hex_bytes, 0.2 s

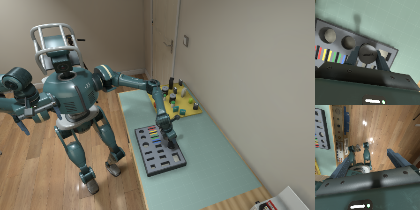R -437 530 477, 0 100 0, -73 0 -68, 110. L 110 868 680, 30 94 15, 43 0 -90, 47. Base. Camera 984, 2 66 75, 100 -2 0

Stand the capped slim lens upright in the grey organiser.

8008008008008008000007F27FC84A800800800AAA800800800
